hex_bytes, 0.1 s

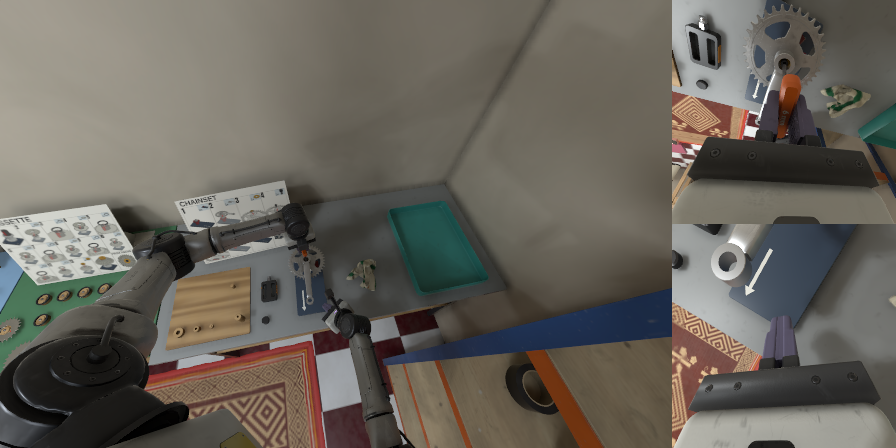R -31 883 194, -52 71 47, 67 0 75, 0. L -120 730 374, 0 100 0, 93 0 37, 15. Base. Head 35 57. Camera 949, 0 84 54, 100 0 0

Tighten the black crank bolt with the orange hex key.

800800800800800800FFF8057FF7FC8017F754AFFF800800800800800
